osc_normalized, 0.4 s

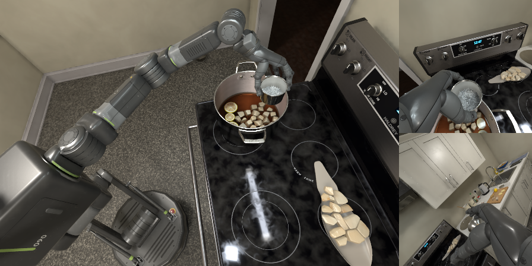R 325 -105 472, 34 92 -17, 94 -34 5, 96, tips 15 -12 123, 21 106 124, 4 106 125, -13 107 122, -28 104 102. L 372 703 267, 34 -33 -88, -70 -72 0, 69, tips 15 -6 124, 21 -91 125, 4 -91 125, -12 -86 122, -27 -84 111. Camera 498 276 780, -38 31 -87, 79 60 -14

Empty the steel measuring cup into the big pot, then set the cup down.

[-0.002, 0.000, 0.001, 0.000, 0.000, 0.000, -1.00, 0.000, 0.000, 0.000, 0.000, 0.000, 0.000, 0.000, 0.000, 0.000, 0.000, 0.000, 0.000, 0.000, 0.000, 0.000, -0.343, 0.425, -0.025, 0.145, 0.034, -0.130, -0.13, 0.000, 0.000, 0.000, 0.000, 0.000, 0.000, 0.000, 0.000, 0.000, 0.000, 0.000, 0.000, 0.000, 0.000, 0.000]
